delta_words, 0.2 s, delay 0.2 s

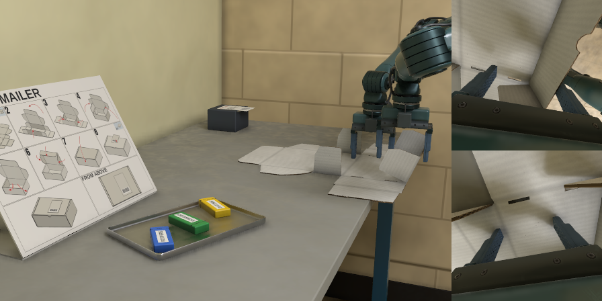R 414 402 1574, 0 100 0, 91 0 -41, 90. L 444 354 1399, 0 100 0, 94 0 -34, 101. Base. Camera 416, 0 24 97, 100 0 0

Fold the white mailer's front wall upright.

R right 3 down 12 ccw 1 open 1 L left 3 down 22 away 20 ccw 27 close 1 B500500500
